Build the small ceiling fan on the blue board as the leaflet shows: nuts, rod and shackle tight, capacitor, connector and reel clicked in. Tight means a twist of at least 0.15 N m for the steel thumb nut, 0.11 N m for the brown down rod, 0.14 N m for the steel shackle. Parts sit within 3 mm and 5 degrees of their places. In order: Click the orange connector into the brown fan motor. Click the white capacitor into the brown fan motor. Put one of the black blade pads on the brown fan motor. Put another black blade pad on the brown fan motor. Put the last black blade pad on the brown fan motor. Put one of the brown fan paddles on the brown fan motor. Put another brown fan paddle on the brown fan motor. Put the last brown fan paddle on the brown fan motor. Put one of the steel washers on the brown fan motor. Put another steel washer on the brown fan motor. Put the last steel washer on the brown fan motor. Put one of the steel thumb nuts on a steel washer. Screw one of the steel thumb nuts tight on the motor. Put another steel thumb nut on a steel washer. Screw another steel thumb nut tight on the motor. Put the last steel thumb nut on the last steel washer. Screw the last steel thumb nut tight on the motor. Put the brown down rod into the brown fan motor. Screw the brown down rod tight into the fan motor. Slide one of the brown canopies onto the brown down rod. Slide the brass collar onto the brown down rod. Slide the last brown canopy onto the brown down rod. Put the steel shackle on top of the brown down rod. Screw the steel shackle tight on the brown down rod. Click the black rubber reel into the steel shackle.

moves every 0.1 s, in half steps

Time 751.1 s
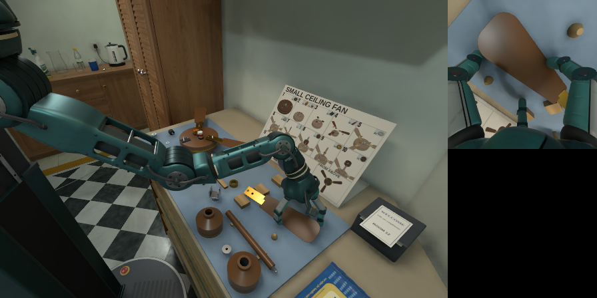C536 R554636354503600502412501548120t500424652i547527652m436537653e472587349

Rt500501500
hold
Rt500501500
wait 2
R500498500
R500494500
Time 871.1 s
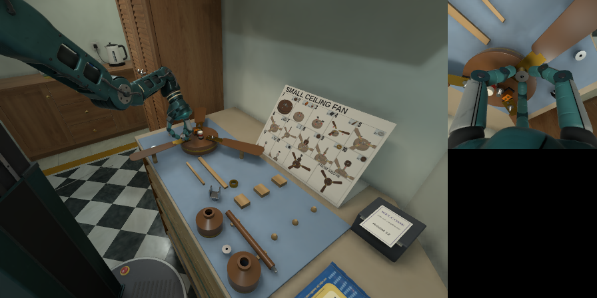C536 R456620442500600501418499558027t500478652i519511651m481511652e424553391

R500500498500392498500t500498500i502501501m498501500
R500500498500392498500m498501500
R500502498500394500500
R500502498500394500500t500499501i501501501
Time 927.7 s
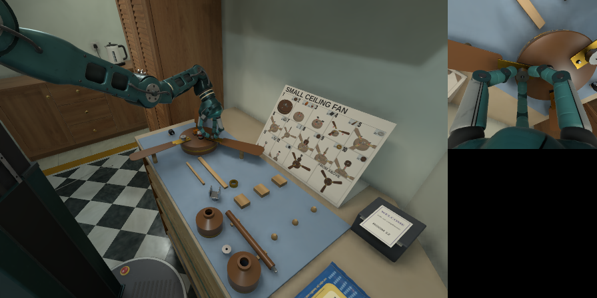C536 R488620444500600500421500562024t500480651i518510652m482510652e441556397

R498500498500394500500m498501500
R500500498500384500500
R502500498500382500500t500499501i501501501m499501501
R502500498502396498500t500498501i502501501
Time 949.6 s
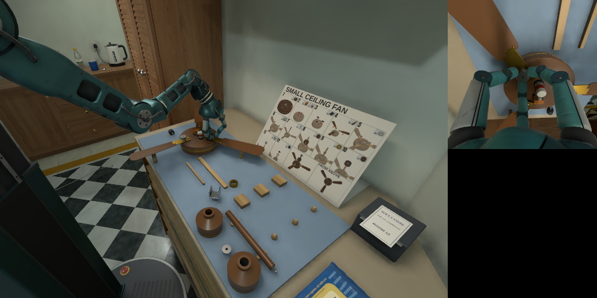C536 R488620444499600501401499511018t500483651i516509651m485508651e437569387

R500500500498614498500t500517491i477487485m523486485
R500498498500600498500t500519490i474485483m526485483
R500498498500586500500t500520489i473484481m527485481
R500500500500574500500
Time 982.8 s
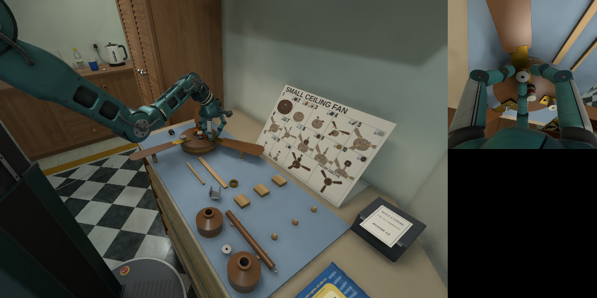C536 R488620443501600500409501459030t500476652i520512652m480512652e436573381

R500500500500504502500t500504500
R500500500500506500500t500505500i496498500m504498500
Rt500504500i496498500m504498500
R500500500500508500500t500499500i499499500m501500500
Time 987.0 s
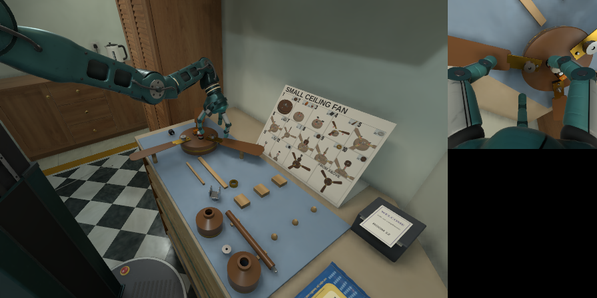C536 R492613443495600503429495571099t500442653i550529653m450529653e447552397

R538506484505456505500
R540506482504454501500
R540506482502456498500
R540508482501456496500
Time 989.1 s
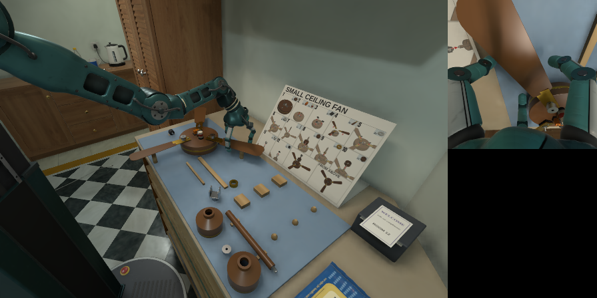C536 R512624435499600500400499499099t500442653i550529653m450529653e451561386

R503500508
R503500506
R503500504
R503500504
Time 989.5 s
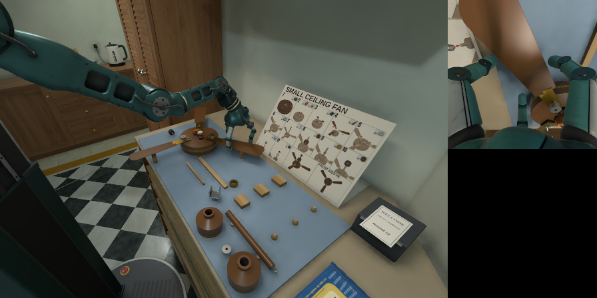C536 R513625436500600500400500499099t500442653i550529653m450529653e452559387

hold
hold
R497500496
R497500494
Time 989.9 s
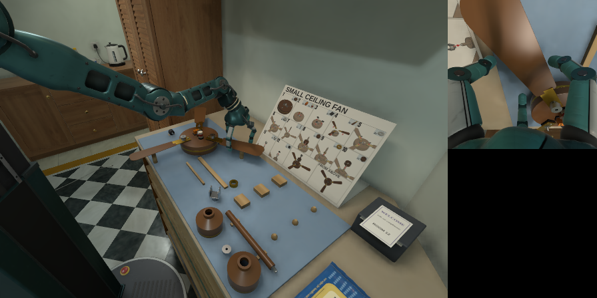C536 R513625436500600500400500499099t500442653i550529653m450529653e452559387

hold
R500498498
hold
hold
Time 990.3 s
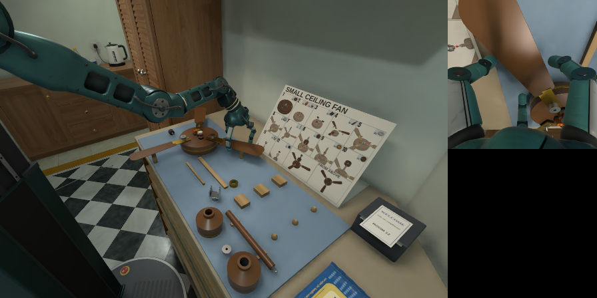C536 R513625436500600500400500499099t500442653i550529653m450529653e452560386

hold
R500496500t500506500i496498500m505497500
R500492500t500512500i491495500m510494500
R500484500t500512500i490494500m510494500
R496478501500498500500t500511500i490494500m510494500
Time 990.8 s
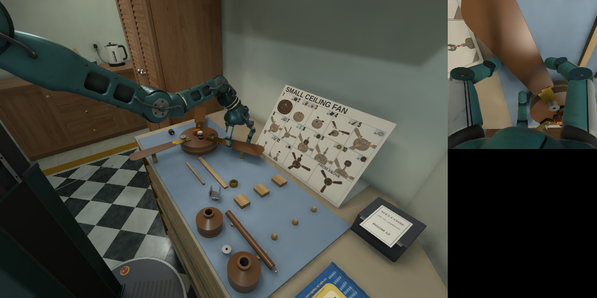C536 R513623436500600500400500499081t500452653i543525653m458524653e451560386

R489474506500494500500t500511500i490494500m510494500
R477474511498490500500t500512500i489494500m511494500
R466478515498486500500t500512500i489494500m511494500
R456482520498480502500t500512500i489494500m511494500
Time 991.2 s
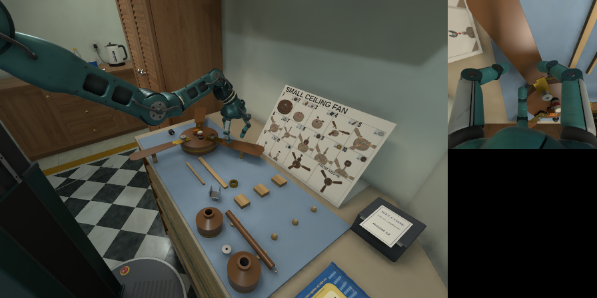C536 R509618438500600500400500492053t500466653i531518653m470517653e449562386

R448486521498476502500t500504499i495497499m504498499
R445488522498474502500t500511496i485492494m514492494
R442490518500472500500t500502500i496498500m503498500
R445492514502472500500t500507498i492495497m508495497
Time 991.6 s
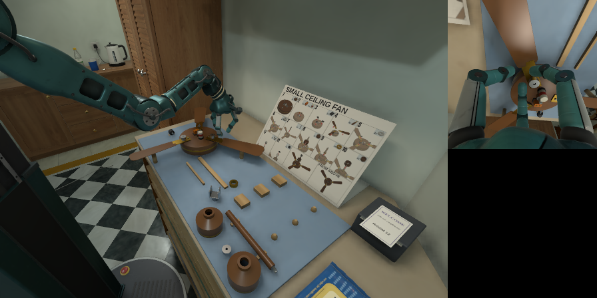C536 R497615442500600499404499474028t500477651i519511650m481511650e442567385

R450496507502476500500t500497502i503502503m496502503
R460496504502480500500m497502502
R474498502502486500500t500497502i504502502
R484500500500492500500
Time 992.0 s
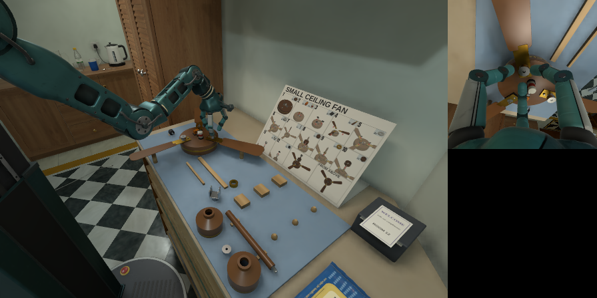C536 R488614444500600500409500459033t500475652i521512653m478513652e437572382

R492500499
hold
hold
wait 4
R500508500
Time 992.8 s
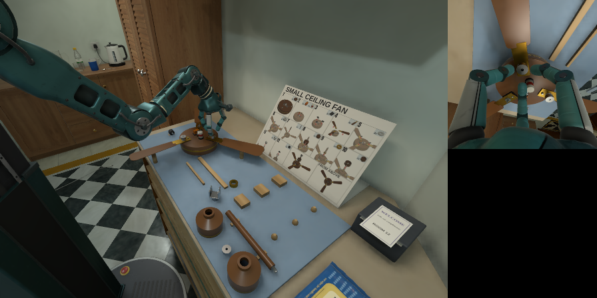C536 R487614443500600500409500458034t500475653i522513653m478513653e436572382

R500516500
R500524500
R502526500
R502522500
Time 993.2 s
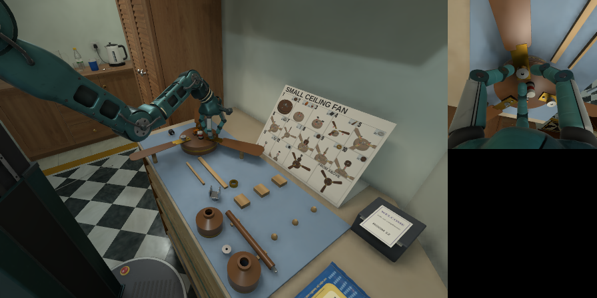C536 R487618443500600500409500458034t500475653i522513653m478513653e436572382

R500514500
R500506500
hold
hold
hold
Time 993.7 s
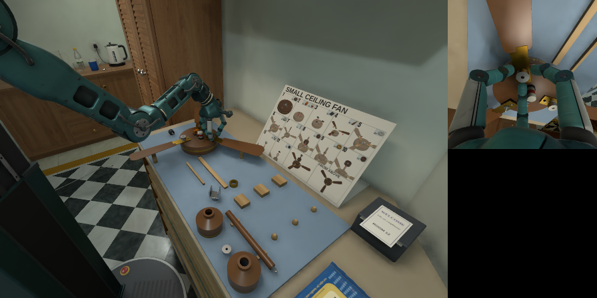C536 R488620443500600500409500458034t500475653i522513653m478513653e436573381

R500500500502502502500t500506500i496497500m504497500
hold
R500500498500504500500t500506500i495497500m505497500
R500498498500506500500t500505500i495497500m505497500
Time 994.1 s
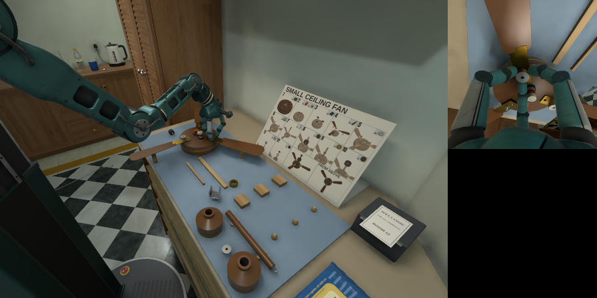C536 R488620443500600501408500460023t500481653i517510653m482510653e436573381

R500500500500510500500t500503499i497498499m503498499
R500502500500520500500t500510494i488493493m512493493
R498502500498556500500t500516491i481489488m519489488
R498502500498594500500t500514493i484491490m516491490
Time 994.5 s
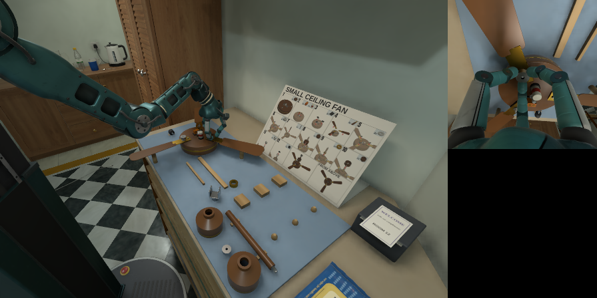C536 R488621443499600500401499489018t500483652i515509651m485509651e436571384

R498500500500614500500t500517492i480489488m519489488
R498500500500616500500t500520489i475486483m524486484
R498498500498600500500t500521488i475485482m525486483
R498498500498582500500
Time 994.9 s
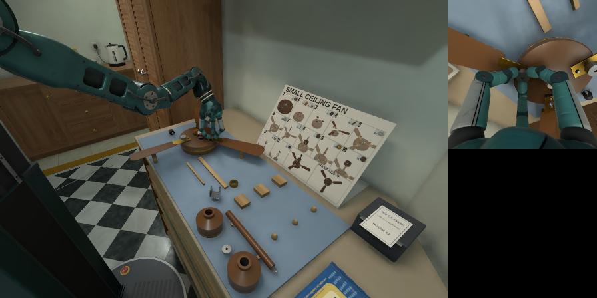C536 R488621443500600501421500561017t500483651i515509651m486508651e441559395

R498498502498574500500
R498498500500552500500
R498498500500522500500i474484481
hold
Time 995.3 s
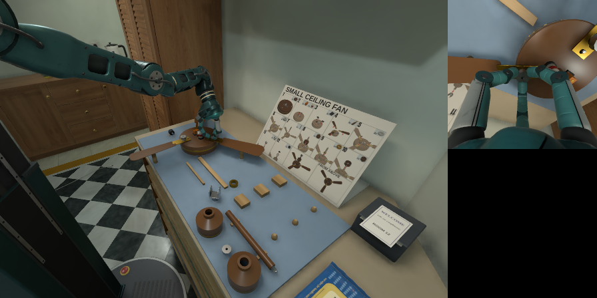C536 R488621443500600500443500582017t500483651i515509651m486508651e445547402

R498498500500500502500
hold
Rt500519490i476486484m522487485
Rt500509496i488493494m511494494
R498496500500496500500t500499500i500500501m500500501
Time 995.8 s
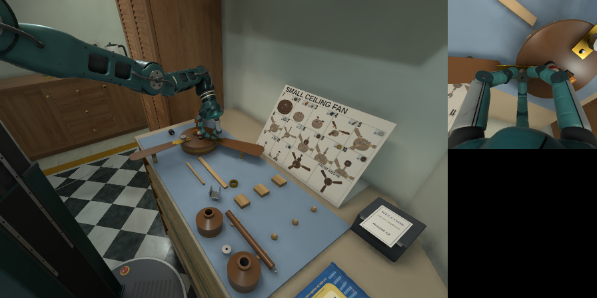C536 R488621443500600500443500582018t500483652i516509652m485509651e445546402

R498496500500492500500t500499500i501500500m499500500
R498498500500488500500t500499499i501501499m499501499
R500500500500490500500t500499499i501501499m499501499
R500500500500492500500t500498499i503502499m498501499
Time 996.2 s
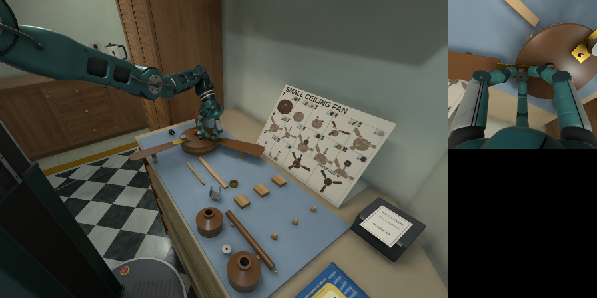C536 R488620444500600500437500578023t500480651i517510651m483510651e444549401

R500500500500470500500t500498500i502501500
R500500500500436500500
R500500498500414500500t500498501i502501501m498501501
R500500498502398500500t500498501m498501501
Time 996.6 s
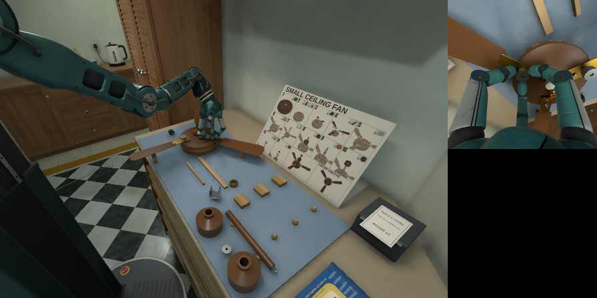C536 R488620444499600500412499547027t500478652i519511651m481511651e440560394

R500500498502388500500t500498501i502501501m498501501
R500500498502384498500m498501501
R502500498502394498500t500499500
R502500500500436498500t500499500
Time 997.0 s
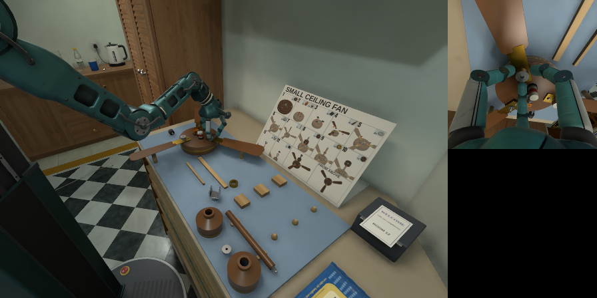C536 R488620443500600500407500463031t500476652i521512652m479512652e436572382

hold
hold
hold
hold
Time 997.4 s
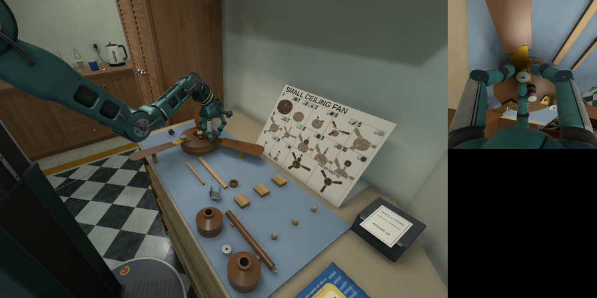C536 R488620444500600500409500459032t500476652i521512652m479512652e436573382

Rt500503500i497498500m503498500
R500500498500504500500t500509500i492496500m508496500
Rt500503499i496498499m504498499
R500500500500506500500t500510495i487492493m513492493
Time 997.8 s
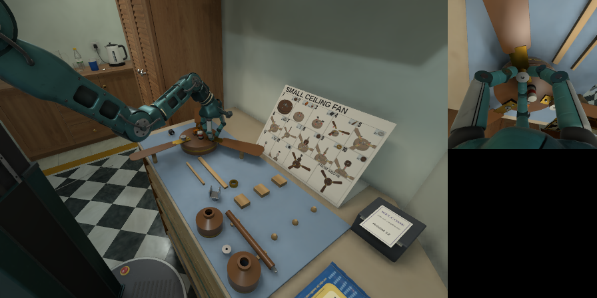C536 R488620443500600500408500461022t500481652i517510653m483510653e436573382

R500500500500510500500t500505498i494496497m506496497
R500500500500520500500t500513495i484490492m516490492
R498500500500554502500t500521490i474485483m526485483
R498502500500594502500t500523488i471483480m529483480
